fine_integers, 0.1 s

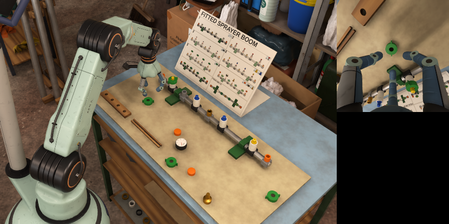R 487 239 88, 0 0 -100, 95 33 0, 52, tips 0 -34 146, 29 17 146, -29 17 146. Base. Camera -195 -682 1104, 46 54 -71, 76 -65 0
48660,23902,8801,-18217,-25564,-8,5206,0,-3436,14636,2943,1701,14624,-2925,1685,14650,0,0,0

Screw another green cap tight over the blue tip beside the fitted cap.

47958,24050,6836,-12496,-28797,-2,5264,0,-3464,14676,2968,1726,14632,-2960,1696,14658,1,0,0
